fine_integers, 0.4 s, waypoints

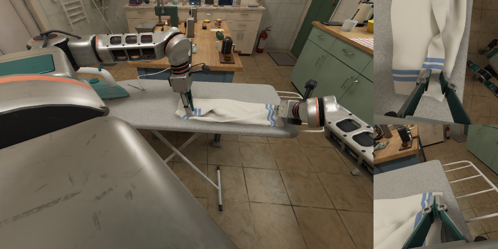R 782 231 900, 61 55 -57, 67 -74 0, 0. L 477 463 902, 14 -13 -98, -79 -61 -4, 26. Camera 123 62 1328, 46 55 -69, 77 -64 0
78185,23123,90015,-23545,-9044,-12347,0,47717,46264,90165,27564,-13619,2905,2604

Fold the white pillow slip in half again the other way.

78225,23157,89812,-23585,-9044,-12288,0,47141,45825,89598,27617,-13521,2917,1274
